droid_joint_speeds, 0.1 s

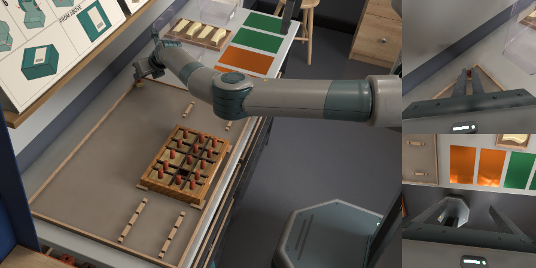R joints 105 45 -84 122 -72 98 -101, 482 -203 261, 0 0 -100, 0 -100 0, 128. L joints 81 20 -94 60 74 -38 18, 907 74 55, 59 -34 -73, -50 -87 0, 14. Torso joints 642. Base. Camera 251 1202 953, 25 -70 -66, -91 -40 8

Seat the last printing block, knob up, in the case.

[0.03, 0.00, 0.02, -0.02, 0.04, 0.02, 0.00, 0.00, 0.16, 0.03, -0.13, 0.08, 0.12, -0.01, 0.06, 1.00, -0.018, 0.000, 0.000, 0.00]
